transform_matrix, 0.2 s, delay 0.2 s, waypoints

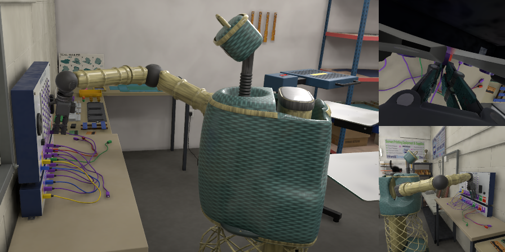R 823 -99 166, 24 -14 -96, 39 -89 23, 12. Base. Camera 46 1353 694, 14 -94 -30, -99 -16 5
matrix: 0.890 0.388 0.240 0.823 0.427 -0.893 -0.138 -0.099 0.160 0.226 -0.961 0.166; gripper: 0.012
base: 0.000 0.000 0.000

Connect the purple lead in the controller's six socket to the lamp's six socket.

matrix: 0.887 0.388 0.251 0.821 0.429 -0.894 -0.133 -0.101 0.173 0.226 -0.959 0.164; gripper: 0.000
